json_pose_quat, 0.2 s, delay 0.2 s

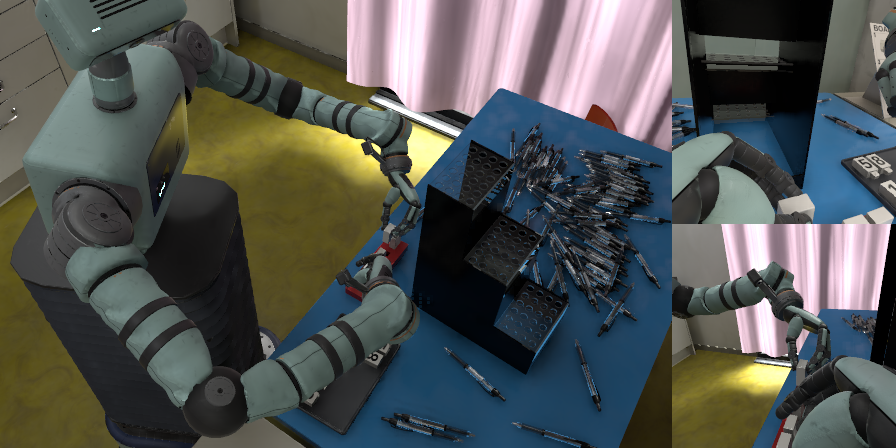R 441 -84 143, -64 37 -67, 50 87 0, 19, tips 12 17 104, 13 62 105, 5 36 62. L 500 64 99, -36 -67 -65, -88 47 0, 9, tips 13 -28 104, 18 -49 105, 3 -49 105. Base. Camera 506 -769 1081, -9 64 -76, 99 13 -1
{"right": {"position": [0.441, -0.084, 0.143], "rotation": [0.391, -0.236, -0.884, -0.103], "gripper": 0.019, "thumb": [0.012, 0.017, 0.104], "index": [0.013, 0.062, 0.105], "middle": [0.005, 0.036, 0.062]}, "left": {"position": [0.500, 0.064, 0.099], "rotation": [0.359, 0.469, -0.778, 0.214], "gripper": 0.009, "thumb": [0.013, -0.028, 0.104], "index": [0.018, -0.049, 0.105], "middle": [0.003, -0.049, 0.105]}, "base": [0.000, 0.000, 0.000]}

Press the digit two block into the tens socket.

{"right": {"gripper": 0.020, "index": [0.012, 0.062, 0.105]}, "left": {"position": [0.499, 0.064, 0.068], "rotation": [0.353, 0.456, -0.785, 0.226], "gripper": 0.000, "thumb": [0.013, -0.045, 0.098], "index": [0.017, -0.038, 0.101], "middle": [0.004, -0.042, 0.102]}}
